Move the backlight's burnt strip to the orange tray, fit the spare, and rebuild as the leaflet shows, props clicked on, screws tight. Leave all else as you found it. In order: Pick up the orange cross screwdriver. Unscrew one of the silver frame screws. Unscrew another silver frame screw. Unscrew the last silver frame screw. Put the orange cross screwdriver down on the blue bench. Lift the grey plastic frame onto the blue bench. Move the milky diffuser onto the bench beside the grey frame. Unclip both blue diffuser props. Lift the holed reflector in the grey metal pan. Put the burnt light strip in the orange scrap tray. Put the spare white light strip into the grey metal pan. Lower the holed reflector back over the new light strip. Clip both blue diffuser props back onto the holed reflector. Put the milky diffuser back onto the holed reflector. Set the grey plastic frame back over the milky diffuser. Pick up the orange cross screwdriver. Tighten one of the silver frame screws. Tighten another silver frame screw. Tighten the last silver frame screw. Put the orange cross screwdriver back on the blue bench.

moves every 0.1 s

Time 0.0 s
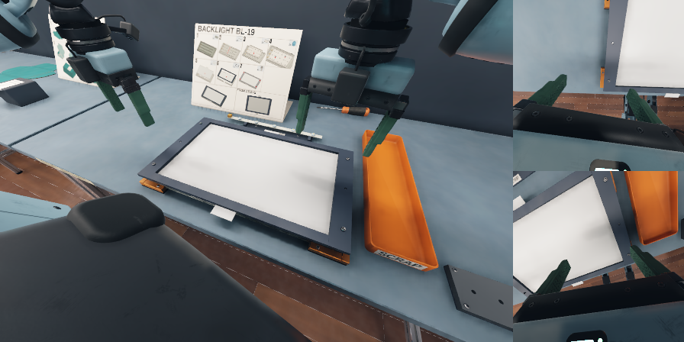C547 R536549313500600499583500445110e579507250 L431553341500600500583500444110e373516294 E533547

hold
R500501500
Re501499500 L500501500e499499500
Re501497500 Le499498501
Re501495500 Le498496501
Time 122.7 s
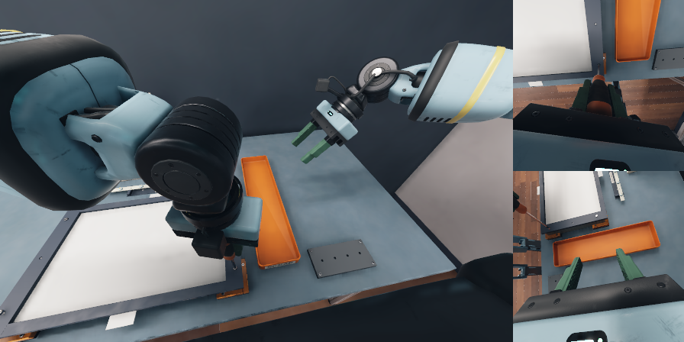C545 R530573340437577489483500599063e618524291 L489579280500600501600500497029e413510278 E490545

L502502500499441500500
L501499500499458500500
L500494499e502491495
L499492499500513500500e499498498
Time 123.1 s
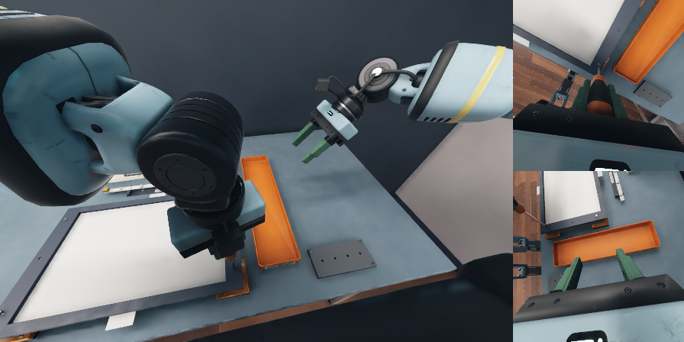C545 R530573340437577489483500599063e618523291 L490577280500600500591500541029e415504275 E490545

L499495499500541500500e495510504
L498498500500556500500e494517507
L497500501500559501500
L498500502500559501500e495517507
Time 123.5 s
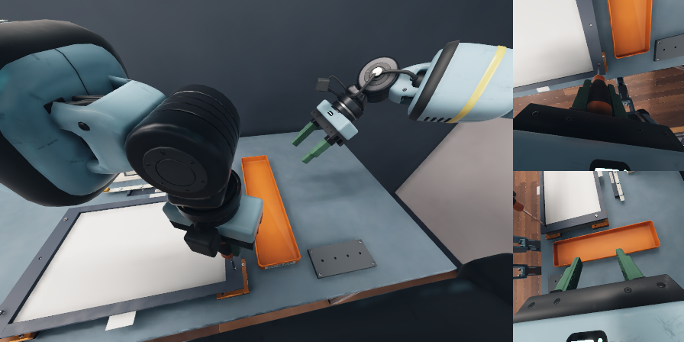C545 R530573340437577489483500599063e619524291 L489577280500600500596500472029e413510278 E490545

L498501502500560500500
L499500502500559500500
L499500502500559501500e498516506
L499500502500559501500
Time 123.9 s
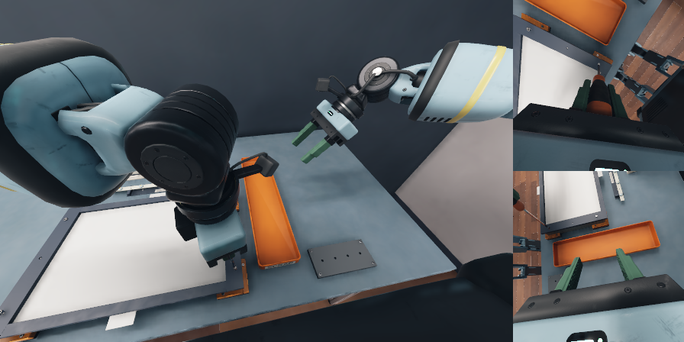C545 R530573340437577489483500599063e619524291 L488577281500600500528500404029e411518281 E490545

L500501502500560501500e500514505
L500501502500557500500e501508503
L501500502500554500500e501504502
L501500502500554500500
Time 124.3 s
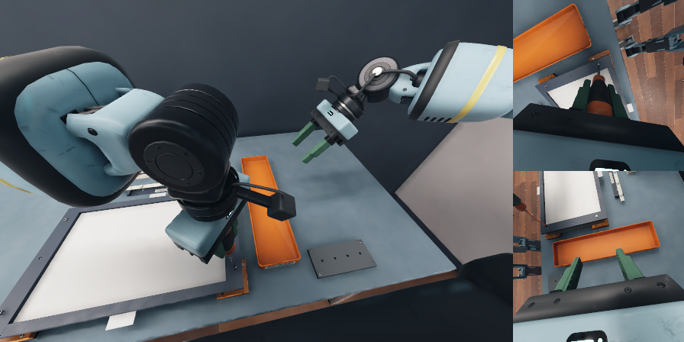C545 R530573340437577489483500599063e619523291 L489577282500600500446500416029e411522282 E490545

L501501501500556501500e501511504
L502500501500558501500
L503500501500560500500
L503501501500560500500e503513504
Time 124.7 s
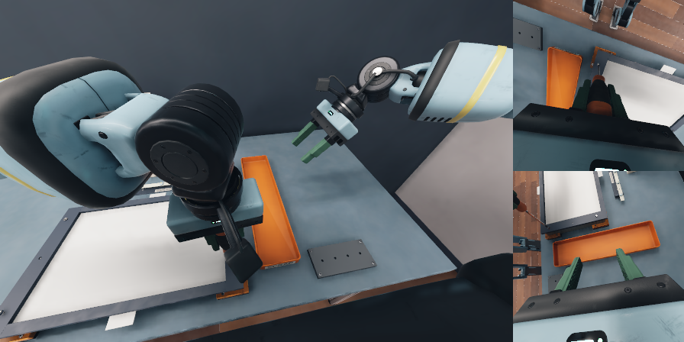C545 R530573340437577489483500599063e618524291 L490577282500600500401500488029e413528284 E490545

L502500500500559500500
L501500499500559501500
L502501499500560500500e503511503
L502501498500560500500
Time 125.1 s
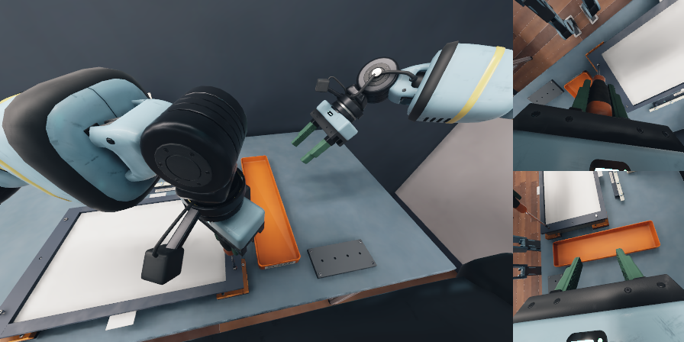C545 R530573340437577489483500599063e618523291 L490578282500600500428500570029e414533286 E490545

L501500498500559500500
L501501499500548501500
L501505499500525501500e501504501
L500506500
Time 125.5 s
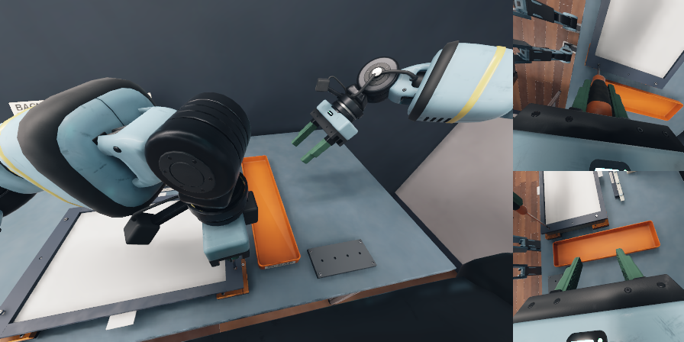C545 R530573340437576489483500599063e618524291 L491579281500600501476499597029e415538287 E490545

hold
hold
hold
L499503501500475500500
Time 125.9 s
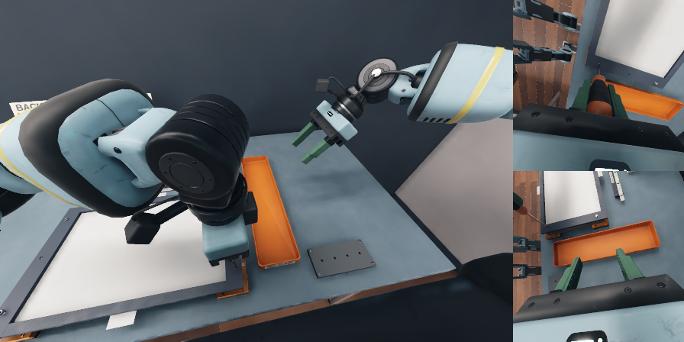C545 R530573340437577489483500599063e618524291 L491579281500600500476500597029e415538287 E490545

L499503501500450500500
L499502502500441500500e496490498
L498502501500440500500
L498502501500439500500
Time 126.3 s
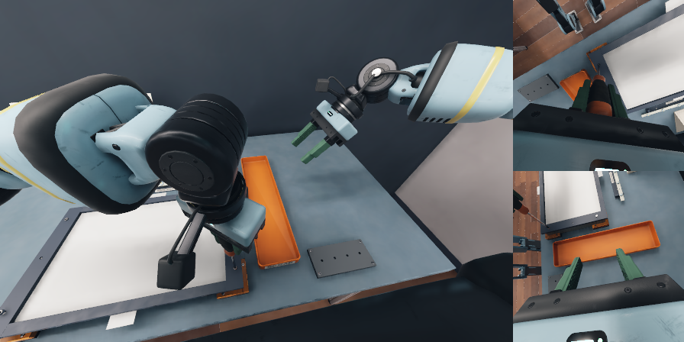C545 R530573340437577489483500599063e618524291 L490579282500600500408500540029e414534286 E490545

L498502500500440500500e495489497
L498502500500440499500
L498502499500440499500
L498502499500439500500e497489497
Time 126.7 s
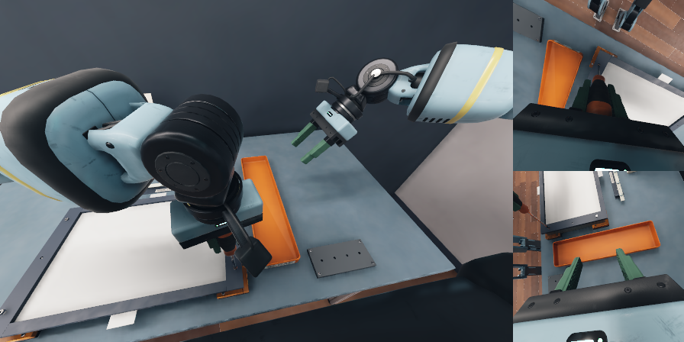C545 R530574340437577489483500599063e618524291 L489579282500600501411500454029e412530285 E490545

L498502499499439500500
L498502498500439500500
L499502497500440500500e500485496
L499502497500440500500
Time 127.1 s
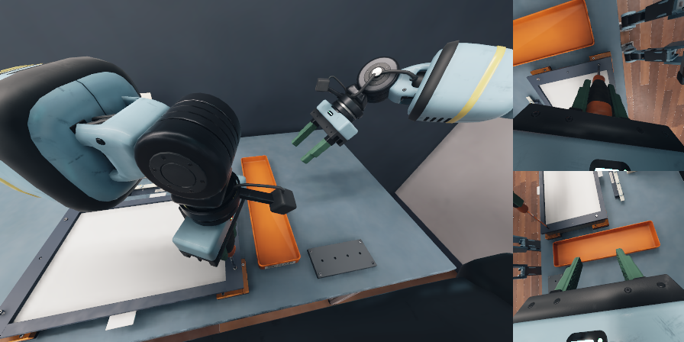C545 R530573340437577489483500599063e619523291 L489579281500600500481500402029e412524283 E490545

L500502497500440500500
L500502498500440500500e502486496
L500502498500440499500
L501502498500439499500e502483494
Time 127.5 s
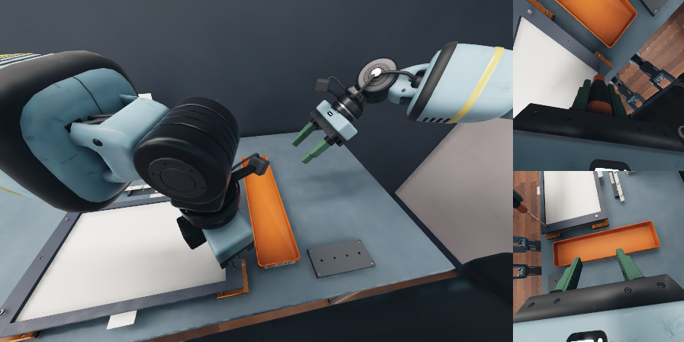C545 R530573340436576489483500599063e618524291 L489579281500600500556500417029e412518281 E490545

L502502498500440500500
L502502498500440500500
L502502499500440500500e505484495
L502502499499440499500
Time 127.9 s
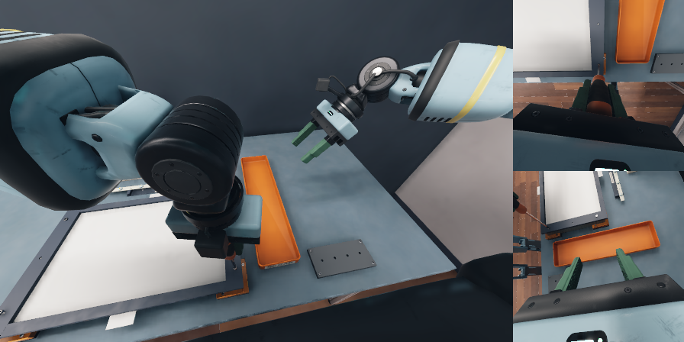C545 R530573340437576489483500599063e618524291 L490579280500600501600500503029e413511278 E490545

L502501500499444499500e506483493
L501497500499465500500
L501493499500491500500
L499493498500522500500
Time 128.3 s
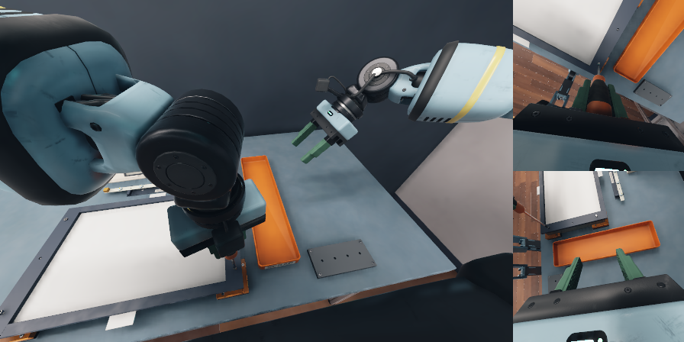C545 R530573340437576489483500599063e618524291 L490577280500600500592500538029e415505276 E490545

L498496500500547500500
L497499501500558501500e495517507
L498500501500559501500
L498501501500559501500e497518507
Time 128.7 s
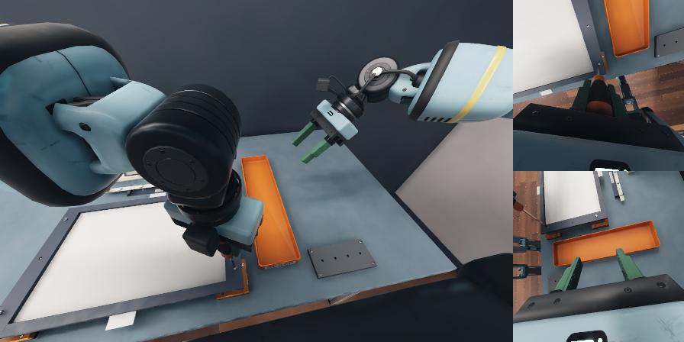C545 R530573340437577489483500599063e618524291 L489577280500600500589500455029e413512279 E490545

L498501501499560500500
L499500502500560500500e498515505
L499500502500559500500
L499500502500559501500
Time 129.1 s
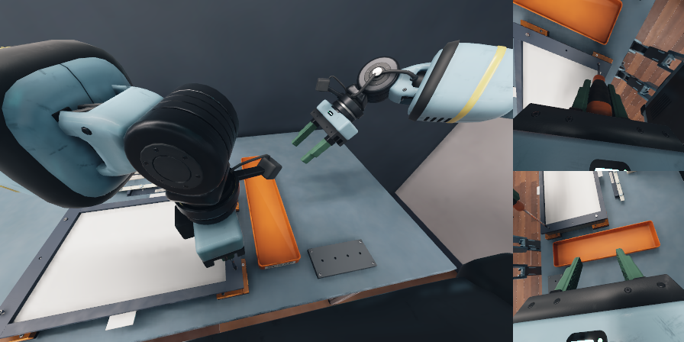C545 R530573340437577489483500599063e619524291 L488577281500600500521500402029e411519281 E490545

L500501503500560501500e501515505
L501501502500559500500
L501500502500559500500e502513504
L501501502500560501500
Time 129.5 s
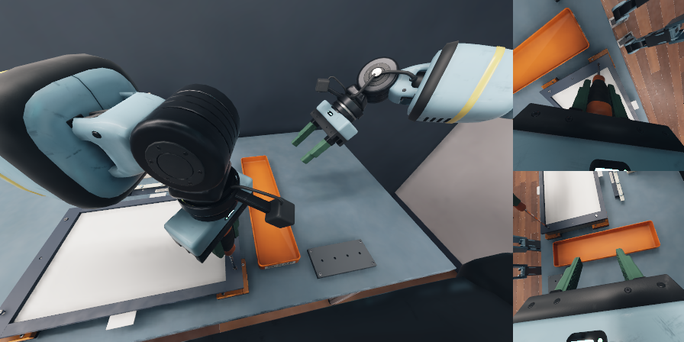C545 R530573340437577489483500599063e619524291 L489577282500600500437500422029e412526283 E490545

L502500502500560500500e504512504
L502500501500559500500
L502500500500559500500e503510503
L502500500500560500500
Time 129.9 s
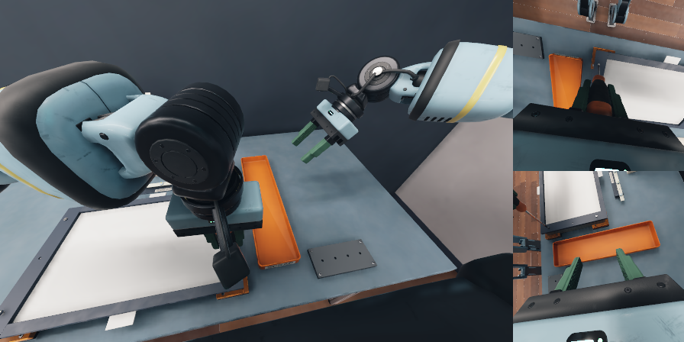C545 R530573340437577489483500599063e619524291 L490577282500600500400500501029e413531285 E490545

L502501500500559501500
L502501499500559500500e505511503
L502500498500559500500
L501500498500560500500e503509502
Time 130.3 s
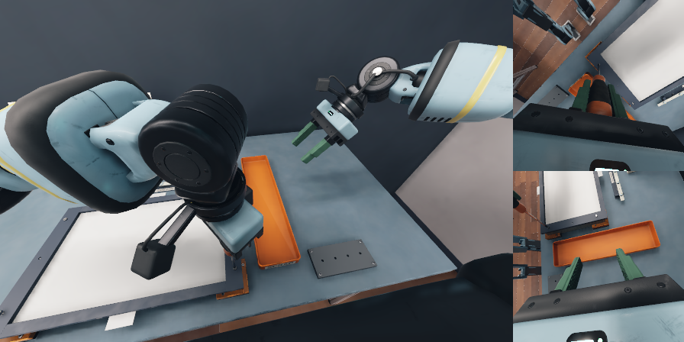C545 R530573340437577489483500599063e618523291 L490577281500600500430500571029e415536286 E490545

L501501498500555500500
L501504499500534500500e501502500
L500506500500513500500e499497499
L500504500e499497499
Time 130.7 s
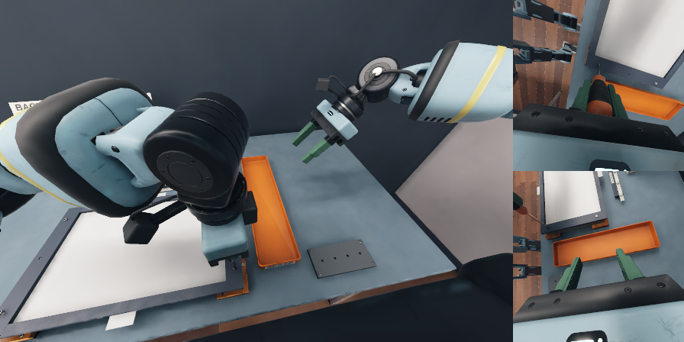C545 R530573340437577489483500599063e619523291 L491579281500600500476500597029e415538287 E490545

hold
hold
hold
L499503501500475500500
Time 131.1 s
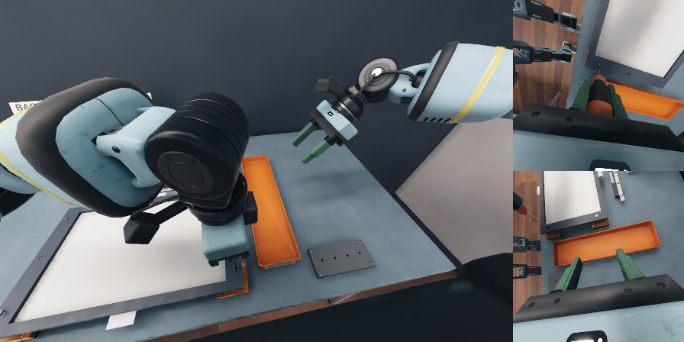C545 R530573340437577489483500599063e618524291 L491579281500600500472500596029e415537287 E490545

L499503502500450499500
L498502502500440499500e496490497
L498502502500440500500
L498502501500439500500
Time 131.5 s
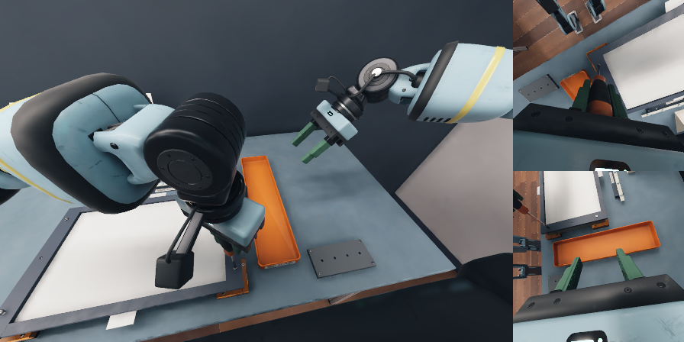C545 R530573340437577489483500599063e618524291 L490579282500600500414500550029e414534286 E490545

L498502501500439500500e497488497
L498502500500440500500
L498502500500440500500
L498502499500440500500
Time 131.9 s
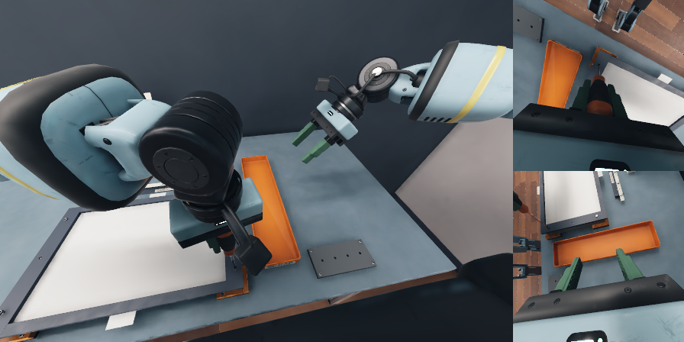C545 R530573340437577489483500599063e618524291 L489579282500600500411500454029e412529284 E490545

L498502499500439500500e497487496
L498502498500440500500
L498502498500440500500
L499502498500440500500e500487497
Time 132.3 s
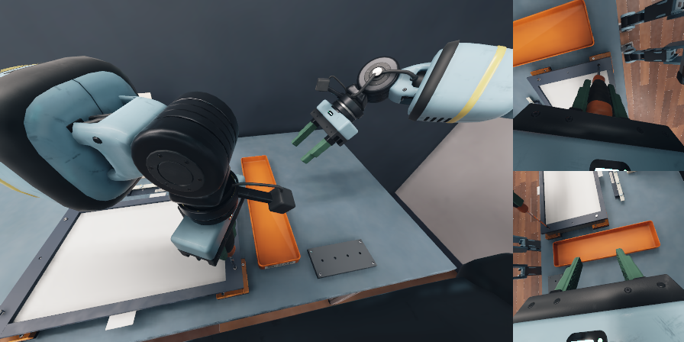C545 R530573340437577489483500599063e618524291 L488579281501600500481500402029e411524283 E490545

L499502498500439500500
L500502497500439501500e501482495
L500502497500439501500
L501502498500440500500
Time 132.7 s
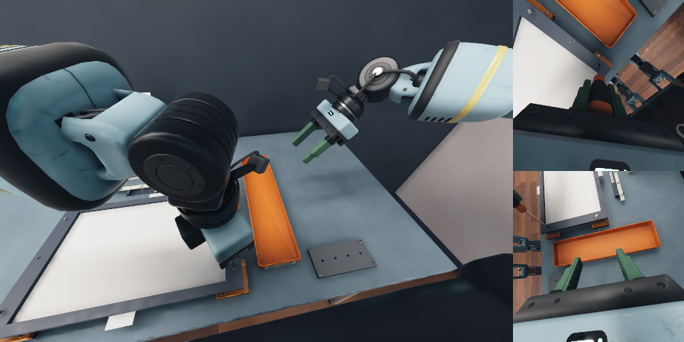C545 R530573340437577489483500599063e618523291 L489578280501600500556500417029e412517280 E490545

L501502498499440500500
L501502498499440500500e506481494
L502502498499440500500
L502502499499440500500
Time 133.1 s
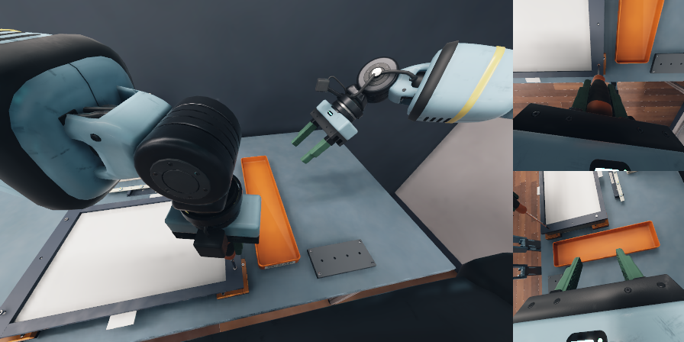C545 R530573340437577489483500599063e618524291 L489579280500600501600499503029e413510278 E490545

L502501499499444500500
L501497499499464500500
L500493499499491500500
L499493499499523501500e498501500
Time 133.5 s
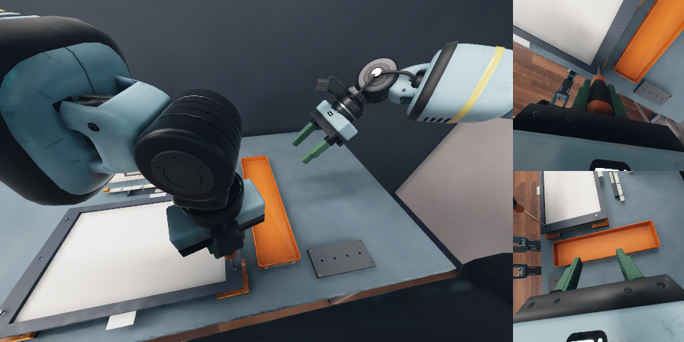C545 R530573340437577489483500599063e618524291 L490577280500600500593500538029e414506276 E490545

L498496500500547501500e497510504
L498499500500557500500e494518507
L498500501500559500500
L498501501500560500500e497516506
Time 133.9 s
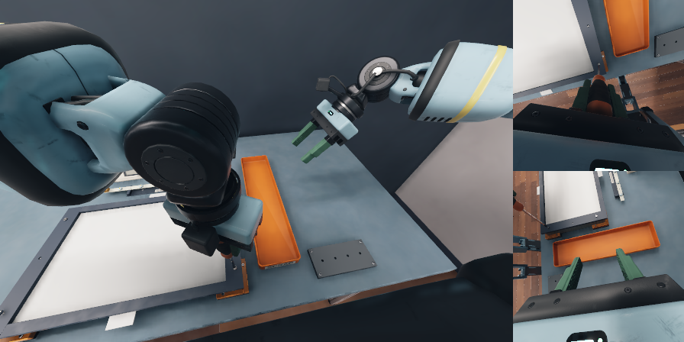C545 R530573340437577489483500599063e619523291 L489576280500600500589500455029e412512279 E490545

L498501501500560501500
L499500502500559501500
L499500503500559501500
L499500503500560500500e499516505
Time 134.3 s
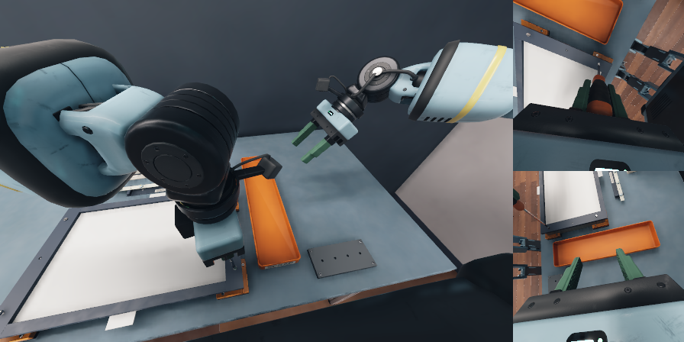C545 R530573340437577489483500599063e618524291 L488577281500600500532500405029e411520281 E490545

L500500502500560500500
L500500502500559500500e502513504
L501501502500559501500
L502501502500559501500e502511504
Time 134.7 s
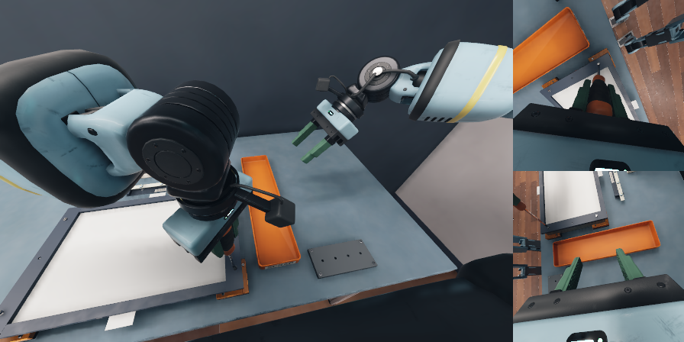C545 R530573340437577489483500599063e619524291 L489577282500600500437500422029e412526283 E490545

L502500501500560500500
L502500501500560500500
L502501500500559501500
L503500501500559500500e503509503
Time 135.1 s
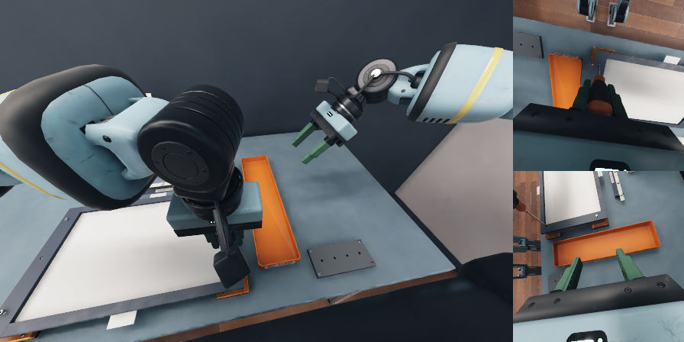C545 R530574340437577489483500599063e618524291 L490578282500600500400500501029e413532285 E490545

L502501500500560500500
L502501499500560500500
L502500498500559501500
L501500498500559501500e503507502
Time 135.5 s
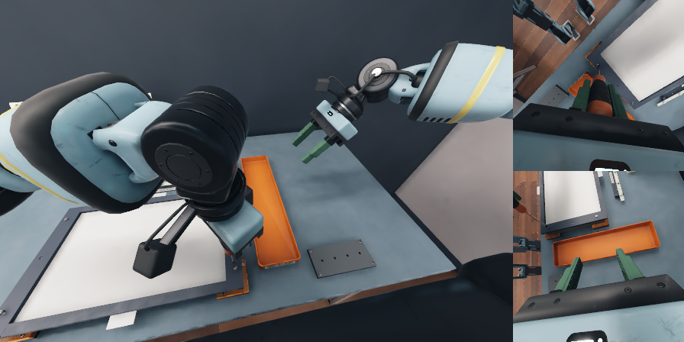C545 R530573340437577489483500599063e618524291 L490578282500600500438500579029e415537287 E490545

L501501498500555500500
L501504499500535500500e500505501
L500506500e499499500
L500504500e498496499
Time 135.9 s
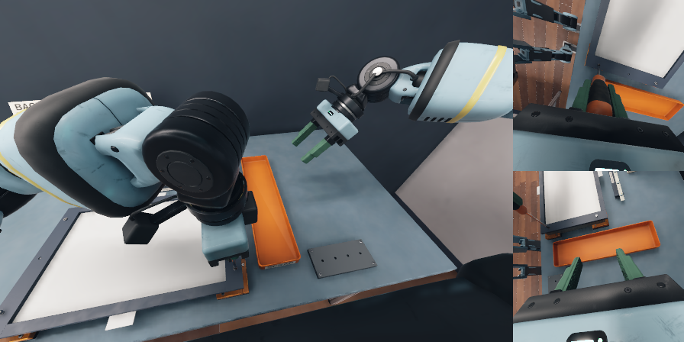C545 R530573340437577489483500599063e619523291 L491578281500600500476500597029e415538287 E490545

L500502500500500500500
hold
hold
L499502501500475500500
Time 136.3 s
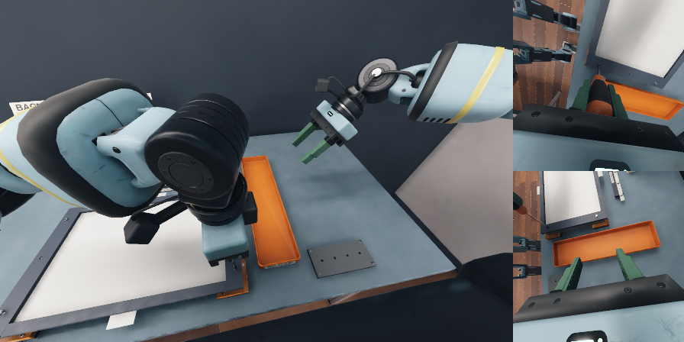C545 R530573340437577489483500599063e618524291 L491579281500600500476500597029e415538287 E490545

L499501502500450500500
L498501502500440500500e496491498
L498501502500439500500
L498501501500440500500e496488497
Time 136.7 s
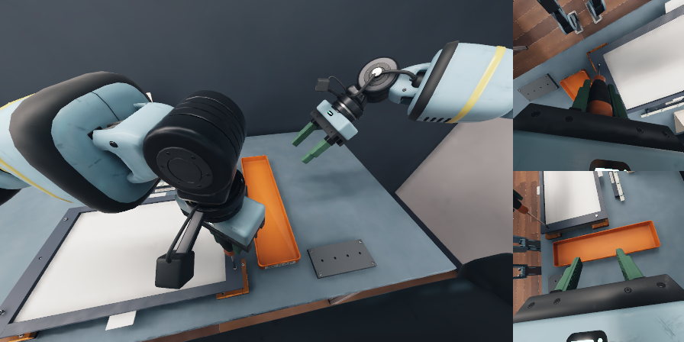C545 R530573340437577489483500599063e618524291 L490579282500600500408500539029e414534286 E490545

L498501500500440500500
L497501500500441500500
L497501500500441500500e497487496
L498501499500440500500
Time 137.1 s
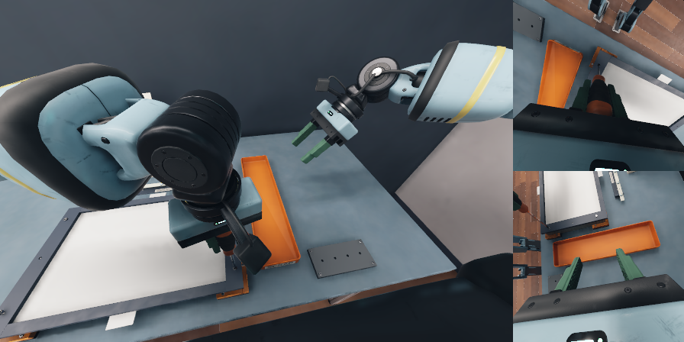C545 R530573340437577489483500599063e618524291 L489579282501600500412500453029e412529284 E490545

L498501498500440500500
L498501498500441500500
L499501498500441500500e501485496
L499501498500441501500
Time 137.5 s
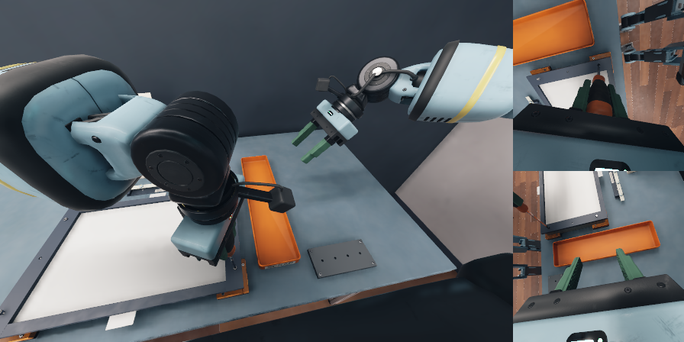C545 R530573340437577489483500599063e619524291 L488579281501600500482500402029e411523282 E490545

L500501498500441500500
L500501497500440500500e501484495
L500501498500440500500
L501502498500440500500
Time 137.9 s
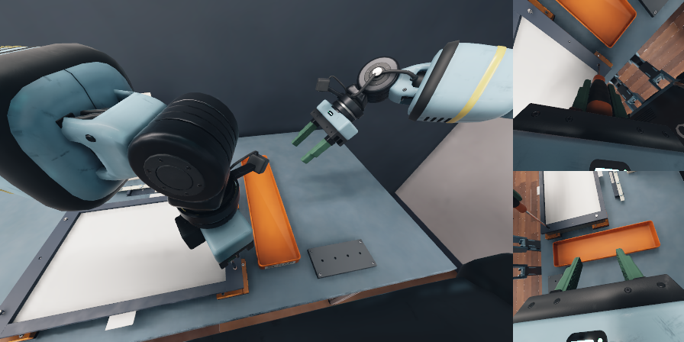C545 R530573340437577489483500599063e619524291 L489578280501600500566500425029e411517280 E490545

L501502498499440500500e505484495
L502502498499441500500
L502502499499441500500
L502502499499441500500e506484494
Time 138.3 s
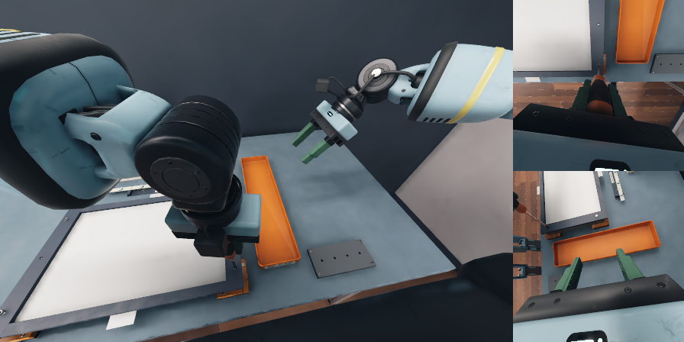C545 R530573340437577489483500599063e618524291 L489579280501600500600499493029e413510278 E490545

L502501499499444500500
L501497499500466500500
L500493499499492501500
L499492499499523501500e498503501
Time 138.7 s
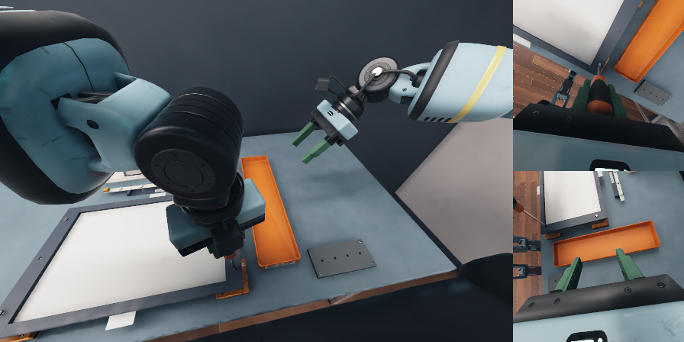C545 R530573340437577489483500599063e618524291 L490577280500600500591500542029e415505276 E490545

L499496500500547500500e495512505
L497499500500558500500e493518507
L497500501500559500500
L498501501500559500500e495519507
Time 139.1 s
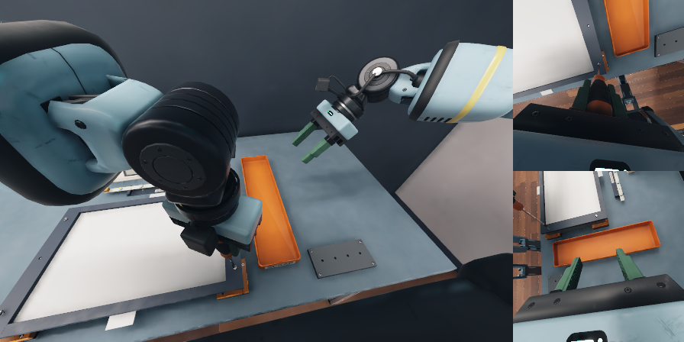C545 R530573340437577489483500599063e619524291 L489576280501600500590500455029e412512278 E490545

L499500502500559501500
L499500502500560501500e500515506
L499501502500560501500
L499501502500559500500e500516505
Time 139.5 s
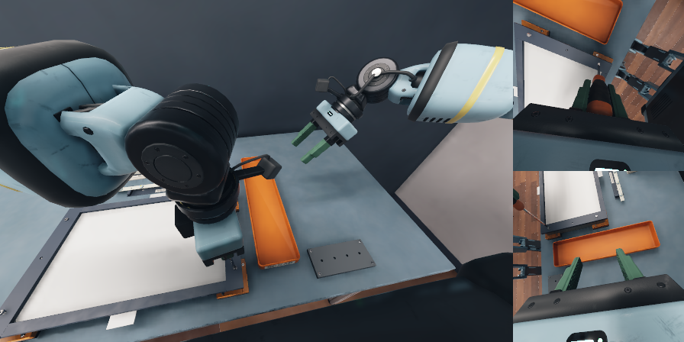C545 R530573340437576489483500599063e618524291 L488577281500600500521500402029e411519281 E490545

L500501502499559500500
L501500503500559500500e502512504
L501500502500560500500
L501500501500560501500
